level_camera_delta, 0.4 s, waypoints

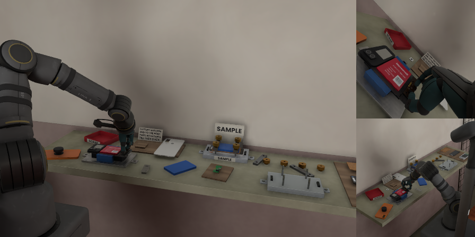R -169 473 1097, -5 100 1, 20 1 98, 10, tips 15 23 91, 15 53 92, 6 38 53. Base. Camera 512, 1 30 95, 100 -2 0

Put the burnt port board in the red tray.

R495476509504495498490t500504498i501494498m500500500 B500500500
